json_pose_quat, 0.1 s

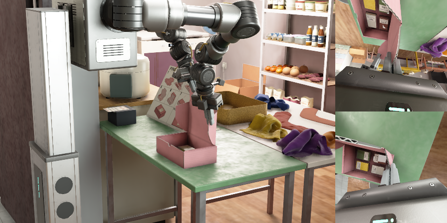R 480 -91 180, 29 15 -95, 42 -91 -1, 2. L 521 69 251, 6 -57 -82, 100 0 7, 2. Base. Camera -598 -1702 707, 47 85 -24, 88 -48 0
{"right": {"position": [0.480, -0.091, 0.180], "rotation": [0.043, -0.963, -0.213, -0.158], "gripper": 0.002}, "left": {"position": [0.521, 0.069, 0.251], "rotation": [0.236, 0.683, 0.665, -0.188], "gripper": 0.002}, "base": [0.000, 0.000, 0.000]}

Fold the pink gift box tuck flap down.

{"right": {"position": [0.480, -0.090, 0.180], "rotation": [0.042, -0.964, -0.214, -0.155], "gripper": 0.000}, "left": {"position": [0.509, 0.069, 0.247], "rotation": [0.339, 0.704, 0.619, -0.080], "gripper": 0.000}}
